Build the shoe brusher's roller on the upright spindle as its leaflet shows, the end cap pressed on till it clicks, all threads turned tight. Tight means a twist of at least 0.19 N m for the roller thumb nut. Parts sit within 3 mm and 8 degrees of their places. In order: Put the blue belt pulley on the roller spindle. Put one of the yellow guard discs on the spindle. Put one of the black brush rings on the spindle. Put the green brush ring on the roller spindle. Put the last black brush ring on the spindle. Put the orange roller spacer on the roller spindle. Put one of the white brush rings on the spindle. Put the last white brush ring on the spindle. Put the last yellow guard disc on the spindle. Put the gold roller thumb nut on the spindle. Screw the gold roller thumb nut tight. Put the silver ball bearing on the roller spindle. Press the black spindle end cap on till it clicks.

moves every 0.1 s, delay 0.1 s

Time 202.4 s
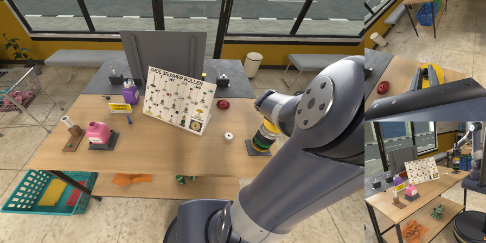C550 R607617356565565538549501413017e545526273 E502550

hold
R500505500
R500502500
R500499500
R500497500
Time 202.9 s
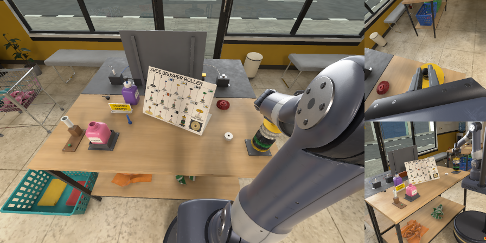C550 R606617356565566537549501413017e545526273 E502550

R500496500
hold
hold
R500496500500500499515
hold
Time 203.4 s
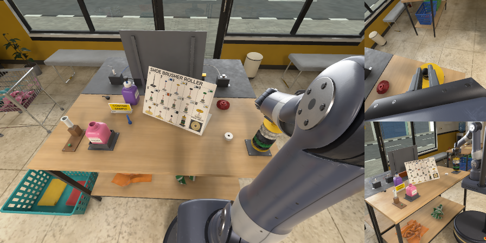C550 R607617356565567537549501413017e545526272 E502550

R500499498500500500500
hold
R501495499
R501484500
R500472497
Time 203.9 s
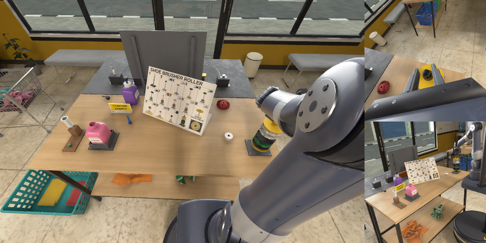C550 R607614356565566537549501413032e545526271 E502550

R497463491
R493464482500500500540
R489473472500500500540
R486483463500500500540
R484487455500500500533
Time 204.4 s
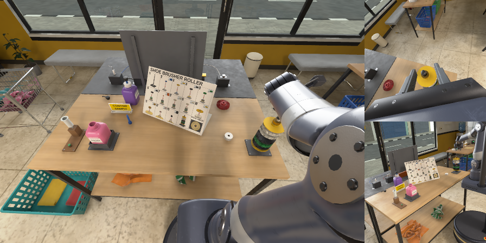C550 R603598347565566537549501413051e539525255 E502550

R485492457
R489496469
R494499483
R498500494
hold
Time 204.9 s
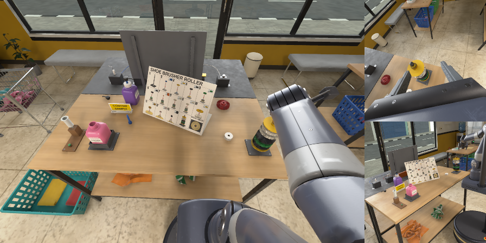C550 R597595331565566538549501413080e531528235 E502550

hold
hold
hold
hold
hold
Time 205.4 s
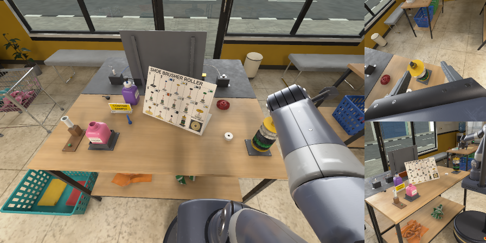C550 R597595331565566537549501413080e531528235 E502550

hold
hold
hold
hold
hold
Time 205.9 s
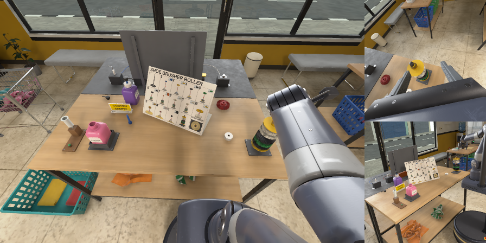C550 R597595331565566537549501413080e531528235 E502550

done
